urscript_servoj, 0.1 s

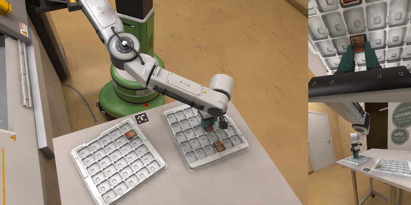R joints -50 69 -86 43 -108 77 49, 471 605 28, 0 0 -100, 71 -70 0, 25. Torso joints 568. Camera 1007 598 856, -53 -23 -82, -40 91 1
servoj([-0.8727, 1.1973, -1.4971, 0.7539, -1.8840, 1.3512, 0.8533])
rq_move(186)
set_torso([0.568])

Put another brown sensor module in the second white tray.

servoj([-0.8673, 1.2046, -1.4969, 0.7671, -1.8816, 1.3605, 0.8596])
rq_move(255)
